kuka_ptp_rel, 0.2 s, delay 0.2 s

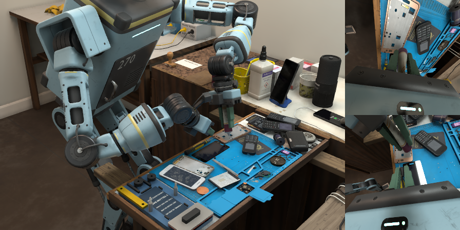R joints 50 31 -40 119 -121 69 -22, 435 -38 824, 19 71 -68, 96 -26 0, 11. L joints 117 27 -110 114 62 -59 -10, 473 37 824, 29 -23 -93, 91 -25 35, 23. Torso joints 400. Base. Camera 945 -1145 1535, -45 76 -47, 86 51 0

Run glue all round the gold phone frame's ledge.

R: GRIP(8.2)
L: GRIP(20.9)
